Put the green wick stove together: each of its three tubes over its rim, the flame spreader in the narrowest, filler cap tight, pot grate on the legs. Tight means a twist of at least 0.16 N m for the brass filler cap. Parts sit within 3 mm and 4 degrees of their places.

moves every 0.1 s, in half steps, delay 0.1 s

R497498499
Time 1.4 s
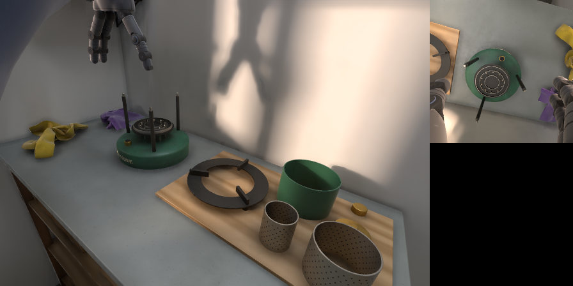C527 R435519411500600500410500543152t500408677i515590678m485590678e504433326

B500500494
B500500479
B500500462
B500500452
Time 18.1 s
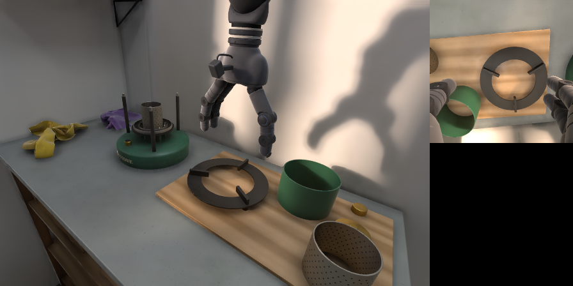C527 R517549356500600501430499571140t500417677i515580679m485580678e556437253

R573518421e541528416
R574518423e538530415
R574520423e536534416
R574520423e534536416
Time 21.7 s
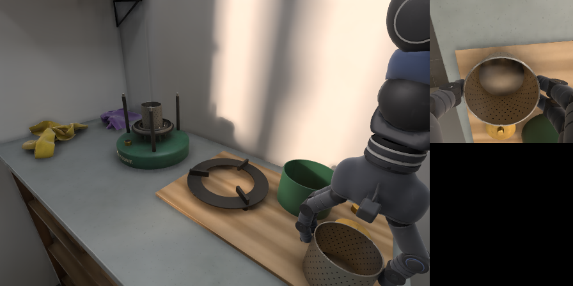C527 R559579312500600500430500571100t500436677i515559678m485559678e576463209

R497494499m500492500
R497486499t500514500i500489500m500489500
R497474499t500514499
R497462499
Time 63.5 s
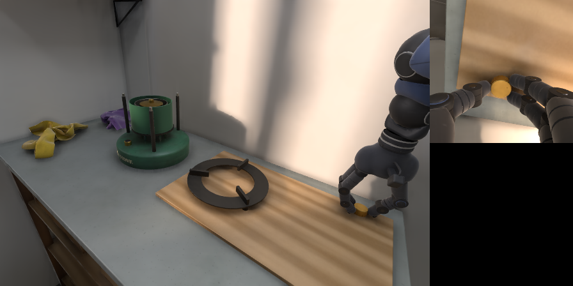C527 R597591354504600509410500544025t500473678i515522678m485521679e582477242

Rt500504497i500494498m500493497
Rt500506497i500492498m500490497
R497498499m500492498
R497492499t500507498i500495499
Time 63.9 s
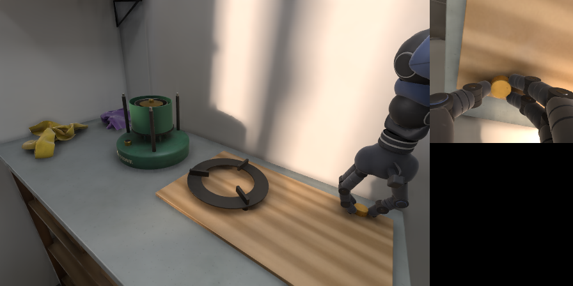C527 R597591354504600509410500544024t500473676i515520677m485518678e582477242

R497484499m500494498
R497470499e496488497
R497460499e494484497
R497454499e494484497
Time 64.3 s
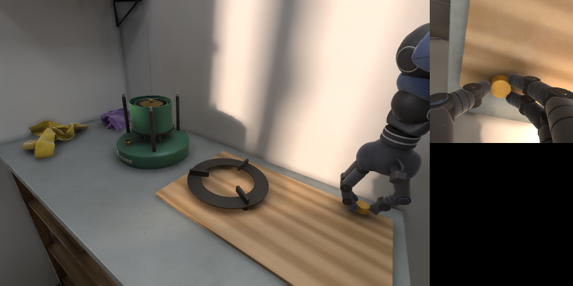C527 R597587354504600509410500544024t500473677i515520678m485518678e581475241

R497456499e495486498
R497470499
R497488499500500500500
hold
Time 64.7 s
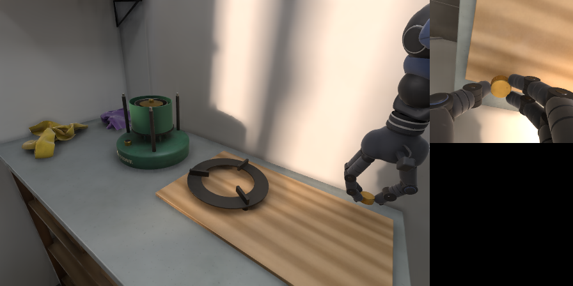C527 R597581354504600509410500543024t500473677i515520678m485518678e580472240

hold
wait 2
R496494500
hold
hold
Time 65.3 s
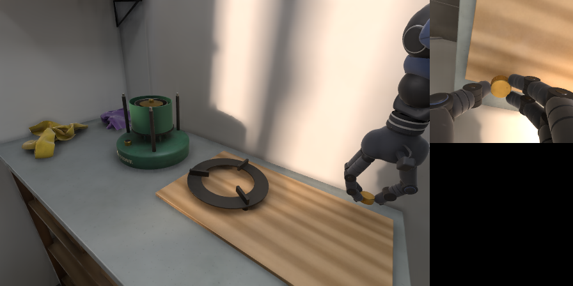C527 R597581354504600509410500543024t500473677i515520678m485518678e580472240

hold
R473490501
R446484505
R417476511
R402472513e490482515
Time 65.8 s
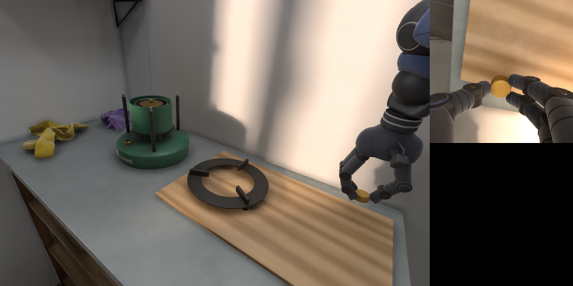C527 R590579355504599509410500544024t500473677i515520678m485518678e580471241

R393472513e487478518
R391472514e487480523
R391474514e488482525
R392472516e485480531
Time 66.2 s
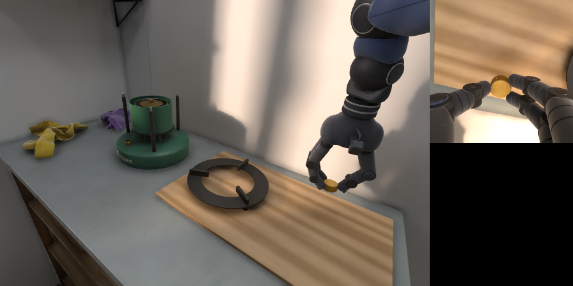C527 R569574358505599509410500544024t500473677i515520678m485518678e576465245

R391474514e483480532
R391472517e483480536
R392474516e483482539
R393474517e480480543
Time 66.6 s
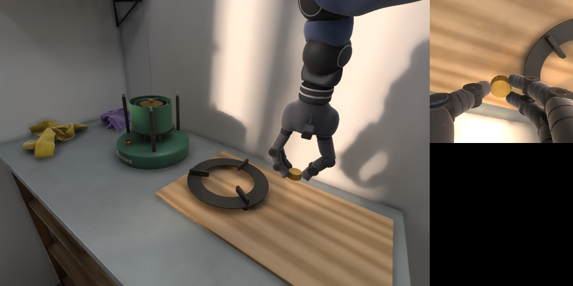C527 R547569361505599509410501544024t500473677i515520678m485518678e572459253

R392476516e477480545
R391476518e473478547
R391476518e471480550
R391476518e470480553
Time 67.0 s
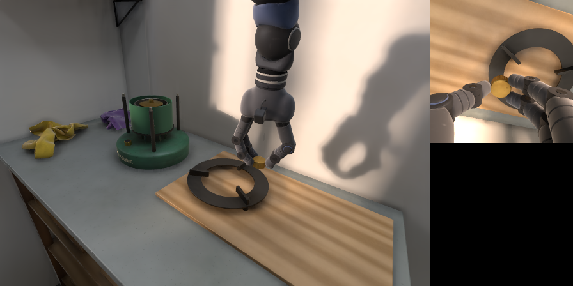C527 R525564365505599509410501544024t500473677i515520678m485518678e565454263

R392476520e468480554
R392478520e465480556
R392480520e461482558
R393478522e457482558
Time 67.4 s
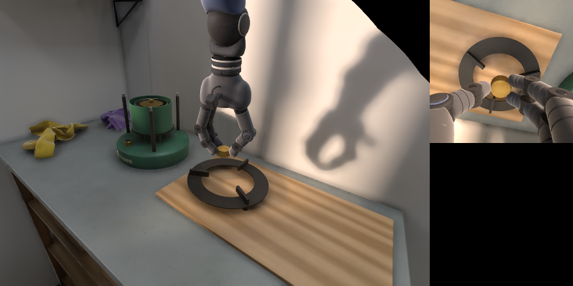C527 R503560369505599509410500544024t500473677i515520678m485518678e557448276

R392480523e453482560
R392482523e451484561
R393482525e450486562
R394484526e446488564
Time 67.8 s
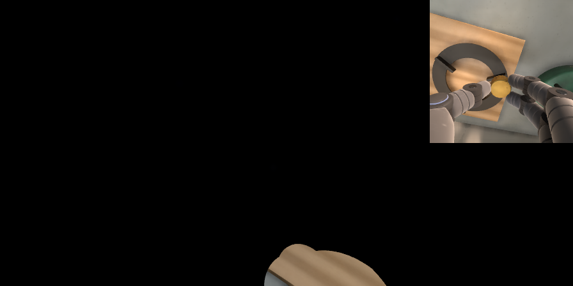C527 R481556374505599509410501544024t500473677i515520678m485518678e545444290

R393484529e443488563
R394486531e439490563
R395490533501498502500e436494562
R394492535e433496562
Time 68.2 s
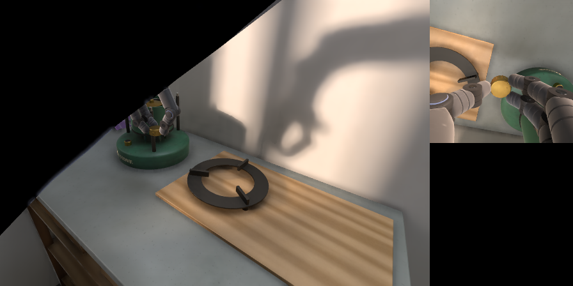C527 R459554381505599509410501544024t500473677i515520678m485518678e531440303

R396496539e428500564
R400500546e426506565
R409510554e427514567
R422522561e431522565
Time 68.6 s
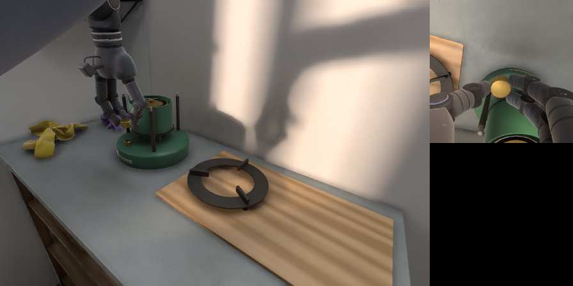C527 R438553390504600509410500543024t500473677i515520678m485518678e514441317

R449536565e448530558
R480544563
R506542552
R518534538
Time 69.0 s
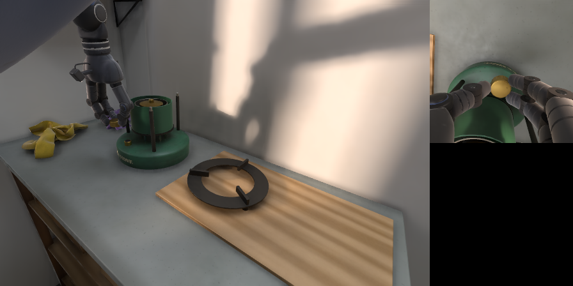C527 R429561403504600508410500543024t500473677i515520678m485518678e505447327

R515518519
hold
hold
hold
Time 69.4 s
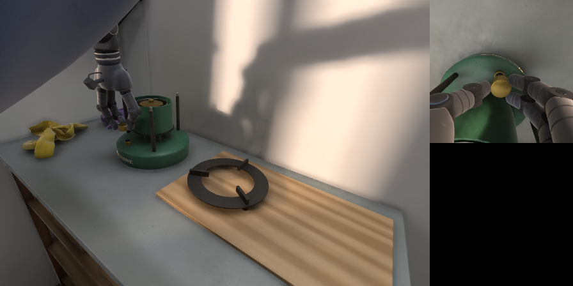C527 R432565407504600509410500543024t500473677i515520678m485518678e506449328

hold
hold
hold
R500500500
hold
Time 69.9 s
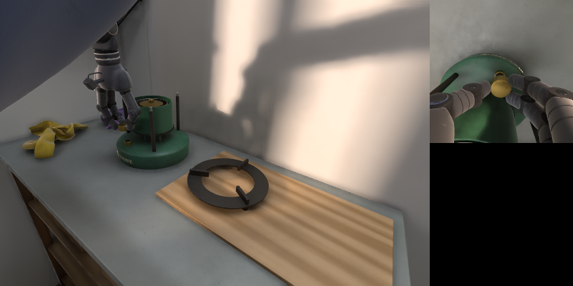C527 R432565407504599509410500543024t500473677i515520678m485518678e507449328

hold
hold
R498514501
R500530504500502500500
R502542504
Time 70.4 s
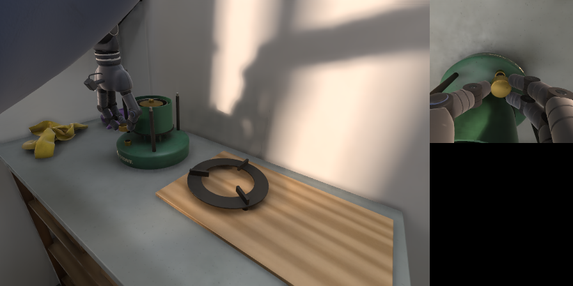C527 R432567407504599509410500543024t500473677i515520678m485518678e507451330

R501540502e503524514
R499532498e501518511
R497520499e502514508
R497516499e502514508
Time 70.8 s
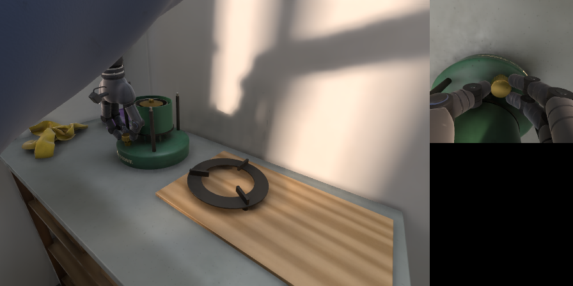C527 R433575408504600509410500544024t500473677i515520678m485518678e507455332

R497514499
R497508499
hold
hold
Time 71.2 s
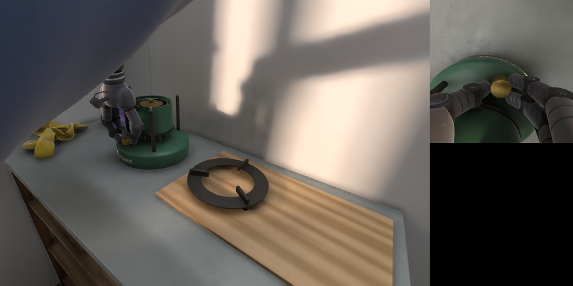C527 R433577408504599509410499544023t500473676i515519678m485518678e508456332

R497502499500510500500
R497502499500520500500
R497502499498530501500
R497502499498536501500
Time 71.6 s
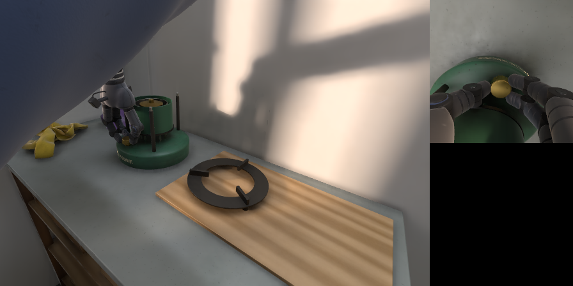C527 R433577408505600509416499555023t500473676i515519678m485518678e508457333

R497502499500538500500
R497502499500538500500e492510511
R497502499500538500500
R497502499499534498500t500505499i500497499m500495499e485496506
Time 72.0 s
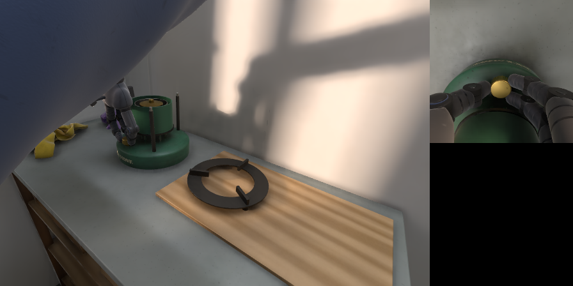C527 R433577408507600507434499575023t500473676i515519678m485518678e507459335

R497502499499520498500t500502500i500499500m500498500
R497502499500508500500t500499500i500501500m500501500
R497502499t500498500i500502500m500502500
Rt500497500i500504500m500504500
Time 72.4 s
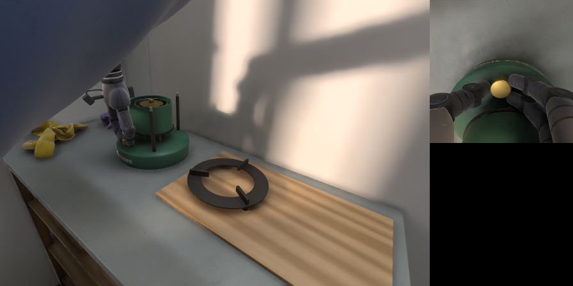C527 R433578408507600506441499581026t500471677i515521678m485520678e505458335

Rt500496500i500505500m500504500
Rt500496500i500508500m500509500
Rt500499500i500506500m500507500
Rt500502500
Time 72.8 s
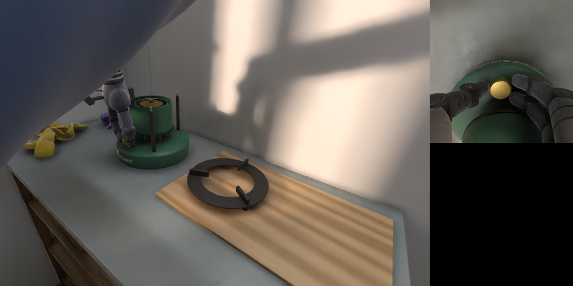C527 R433578408507600506441499581037t500467677i515528678m485527678e505458335

hold
R497498499500502500500
R494500497501512497500
R487500493502520495500e477498508
R484502491502524495500e463482504
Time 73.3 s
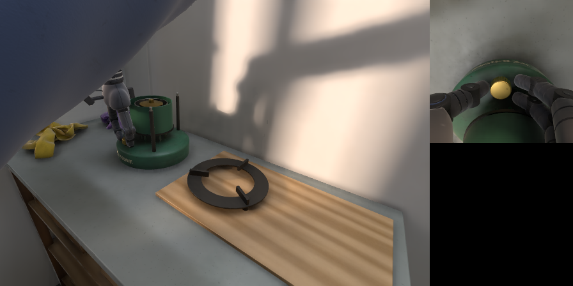C527 R433578408509599506446500584036t500470677i515529678m485529678e503458336

R485500490502524495500e459470500
R490500494501516497500e470480500
hold
R500500500500502500500
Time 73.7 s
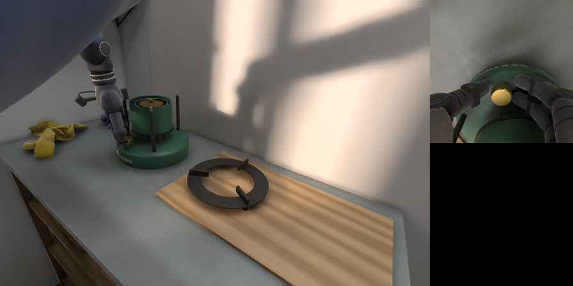C527 R430579406512599506457500590036t500470677i515529678m485529678e497453336

hold
hold
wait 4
R496496497
hold
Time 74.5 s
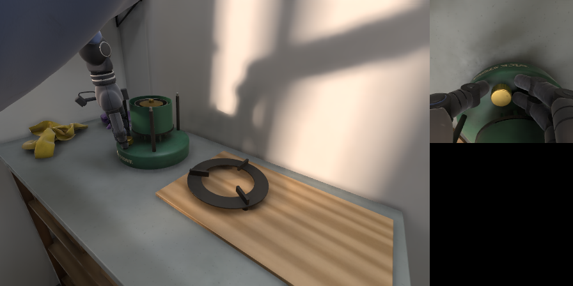C527 R430579406512599505458500591036t500470677i515529678m485529678e497453336

hold
hold
R503500496500464500500
R508500493502428499500
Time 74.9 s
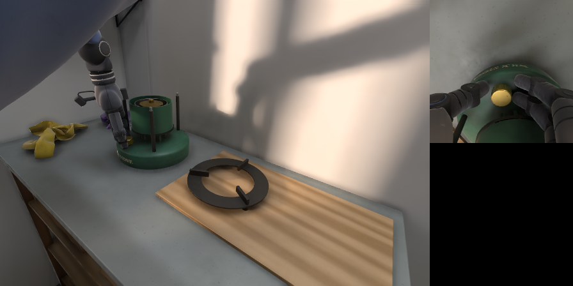C527 R430578406512599506456500590036t500470677i515529678m485529678e498452335

R510498490502408499500e528474471
R509498491500402500500t500504500i500497500m500496500e528474469
R508498493500410500500t500505500i500490500m500490500e529480473
R507498496500424500500t500505500m500495500e529488477
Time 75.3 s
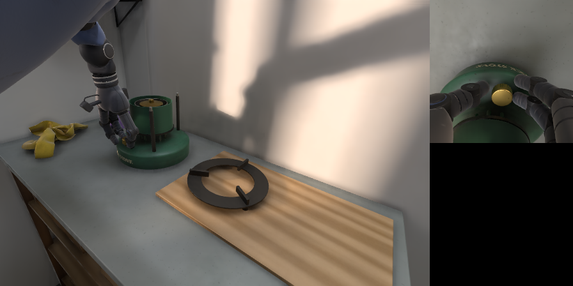C527 R432579405506599512410500544034t500472677i515528678m485528678e503447329

R504496498501452502500t500505500i500496500m500500499e519494485
R501498497500478500500t500505500i500496500m500501499
R499498498500500500500t500502499i500499500m500495499
R495498498500512500500t500507497i500494498m500489497
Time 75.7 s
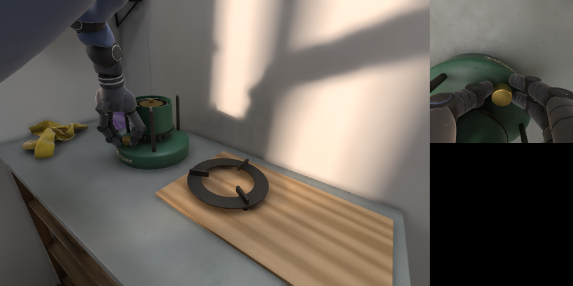C527 R433579404502599514401500515024t500477677i515520678m485528678e505445327

R491500500500538500500t500508497i500494498m500488497
R490500503500564500500t500505498i500497499m500491498
R489498504500586500500t500506498i500498499m500490497e475522530
R488498507500594500500t500507497i500498499m500489497e469522531
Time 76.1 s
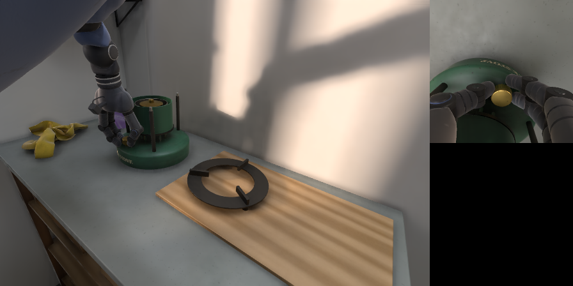C527 R432579405506599512411500546020t500478676i515515676m485526678e502449330

R489498508499588498500t500509497i500497499m500487496e472526531
R493498508500576500500t500508497m500489497e479526528
R496498505500548500500t500503499i500499500m500496499
Rt500499500i500502500m500501500
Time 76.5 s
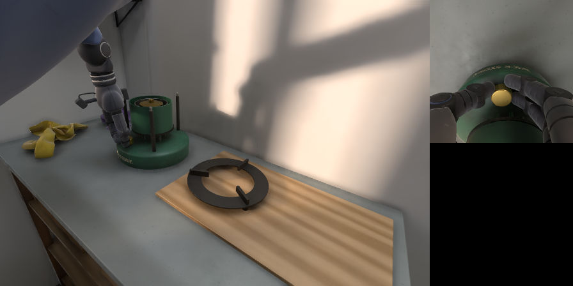C527 R431579406512599507453500588018t500478676i515513675m485526678e498453335

R503498496501476497500t500498500i500504501m500503500
R505498493502436499500t500497500i500506501m500504500
R507498492500410500500t500496500i500506501m500505500e526478472
R510498492500400500500t500498501i500503502m500496500e528474469
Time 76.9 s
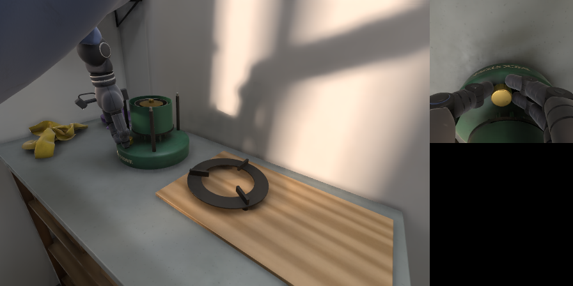C527 R431579405510599510432500574025t500475676i515517676m485529678e500450332

R508496493500408500500t500498501m500492500e528480471
R508496493500422500500t500501500i500502501m500498499e528488476
R504498498500450500500t500507498i500497499m500496498e519494485
R501498497500476500500t500513496i500493497m500492496
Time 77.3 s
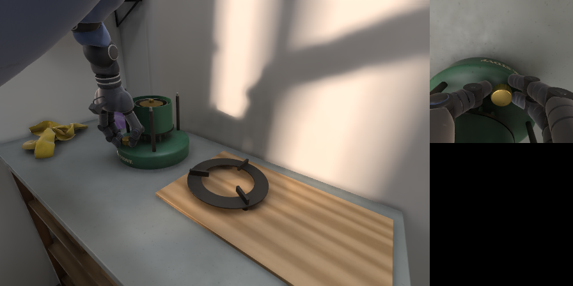C527 R433579405503599514402500521027t500474676i515520678m485527679e505446327

R497498499500496500500t500516494i500489496m500487496
R495498498500510500500t500509497i500494498m500491497
R493498499500536500500t500504499i500500501m500493499
R489498501500562500500t500505499i500502501m500492498e484516520
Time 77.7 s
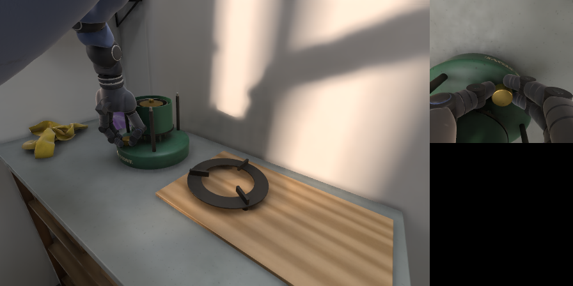C527 R433579404503599514402500521017t500479675i515511675m485527678e504447328

R487498505500584500500t500506498i500500501m500490497e476520527
R486498508500594500500t500509497i500498499m500489497e472526531
R488498507500590500500t500511496i500496498m500488496e474528532
R490498508500578500500t500510497i500497499m500489497e479526528
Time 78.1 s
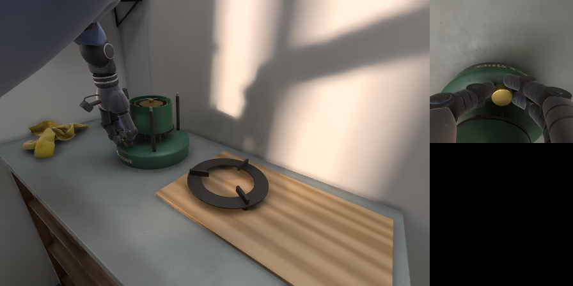C527 R431579405510599510431500573018t500479676i515512675m485527678e499451333

R494498506500552500500t500504499i500500501m500496499
Rt500499500i500503501m500501500
R501498497501478497500t500498500i500505501m500502500
R503498494502438499500t500497500i500505501m500503500
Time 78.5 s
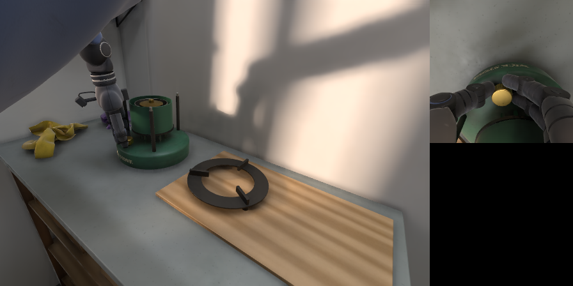C527 R431579406512599506455500589019t500477676i515511675m485528678e498452335

R507498492500412500500t500496500i500506501m500504500e524478473
R510498492500402500500t500498500i500505502m500499500e528474469
R508496493500408500500t500499501m500489500e528478471
R508496493500420500500t500502500i500501501m500497500e530486476
